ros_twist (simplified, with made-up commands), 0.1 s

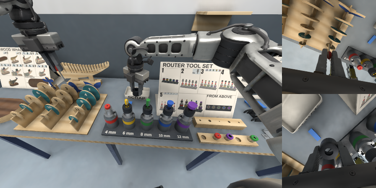R 490 -73 156, 0 0 -100, -76 -65 0, 39. L 547 244 287, 0 0 -100, -8 -100 0, 10. Base. Camera 122 -17 462, 73 -16 -66, -21 -98 0

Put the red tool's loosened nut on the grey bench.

right_twist: {linear: {x: 0.033, y: -0.055, z: -0.074}, angular: {x: -0.01, y: 0.02, z: -0.70}}
right_gripper: {position: 0.000}
left_twist: {linear: {x: 0.000, y: 0.000, z: 0.000}, angular: {x: 0.00, y: 0.00, z: 0.00}}
left_gripper: {position: 0.000}
cmd_vel: {linear: {x: 0.000, y: 0.000}, angular: {z: 0.00}}
